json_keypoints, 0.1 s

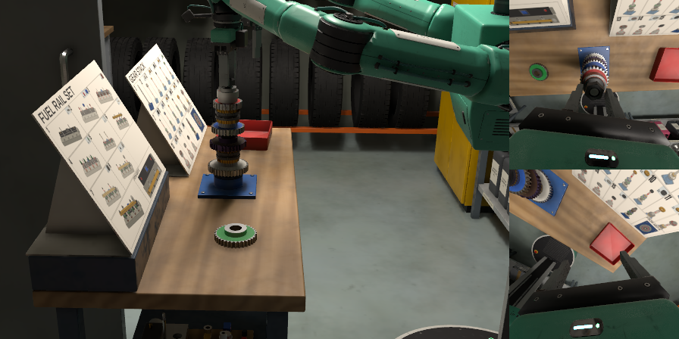R 696 -164 1174, 0 0 -100, 75 -66 0, 98. L 702 96 1160, 0 0 -100, -16 -99 0, 42. Camera 492 1648 1540, 9 -93 -36, -100 -10 1
{"right": {"points": [697.0, -163.6, 1294.3, 652.0, -124.7, 1174.5, 740.8, -202.4, 1174.1]}, "left": {"points": [701.9, 95.4, 1280.0, 696.7, 65.1, 1159.8, 706.5, 126.7, 1160.1]}}

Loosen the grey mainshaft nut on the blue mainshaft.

{"right": {"points": [697.1, -163.5, 1294.0, 652.2, -124.6, 1174.3, 740.9, -202.4, 1173.8]}, "left": {"points": [702.3, 95.4, 1279.1, 699.0, 85.2, 1159.0, 705.0, 106.8, 1159.1]}}
